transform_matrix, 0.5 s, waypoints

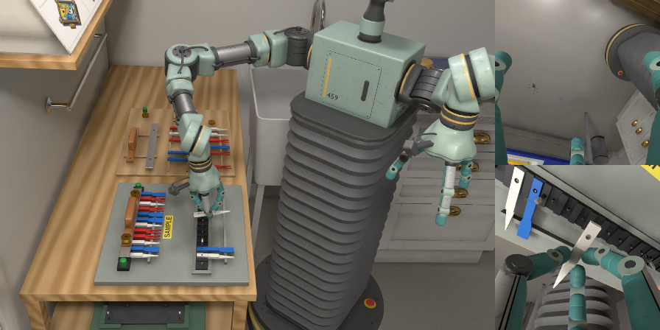R 503 -174 909, -11 13 -98, -77 -64 0, 13, tips 0 -17 147, 11 7 146, -12 7 146. L 512 367 1260, 0 0 -100, 0 -100 0, 142, tips 0 82 147, 71 -41 147, -71 -41 147. Base. Camera 1352 494 1818, -69 -45 -57, -59 81 7
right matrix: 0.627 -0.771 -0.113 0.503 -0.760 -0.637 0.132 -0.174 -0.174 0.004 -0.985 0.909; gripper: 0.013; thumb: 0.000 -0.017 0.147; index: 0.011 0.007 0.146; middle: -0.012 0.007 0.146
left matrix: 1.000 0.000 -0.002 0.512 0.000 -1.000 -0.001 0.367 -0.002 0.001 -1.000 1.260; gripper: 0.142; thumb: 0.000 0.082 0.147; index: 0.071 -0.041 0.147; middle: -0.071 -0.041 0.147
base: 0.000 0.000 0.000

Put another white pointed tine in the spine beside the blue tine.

right matrix: 0.620 -0.776 -0.116 0.535 -0.762 -0.631 0.147 -0.132 -0.187 -0.002 -0.982 0.867; gripper: 0.000; thumb: 0.000 -0.011 0.144; index: 0.010 0.003 0.145; middle: -0.010 0.003 0.145
left matrix: 1.000 0.000 -0.001 0.512 0.000 -1.000 -0.001 0.368 -0.001 0.001 -1.000 1.259
